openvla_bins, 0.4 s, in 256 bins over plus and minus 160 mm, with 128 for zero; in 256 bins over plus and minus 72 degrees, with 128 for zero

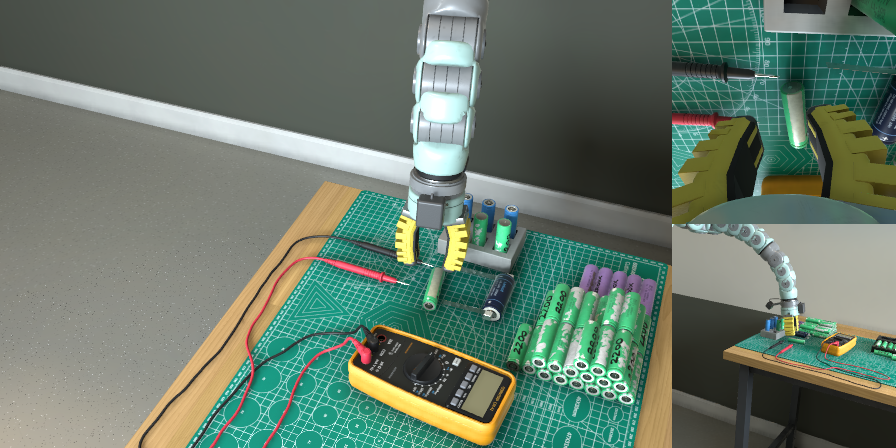R 124 41 1027, -2 88 48, 96 14 -22, 33. Camera 748, -4 -76 -64

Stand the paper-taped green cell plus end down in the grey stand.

131 133 129 128 129 129 82
